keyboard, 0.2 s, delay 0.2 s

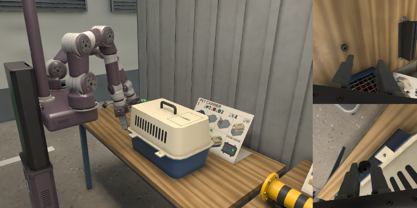R -175 553 1198, 19 98 -2, 7 0 100, 24. L -122 612 1551, 35 92 20, 89 -39 24, 45. Base. Camera 780, 0 33 94, 100 0 0

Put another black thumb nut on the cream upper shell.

R> x8 L> a1 f14 s2 k4 q6
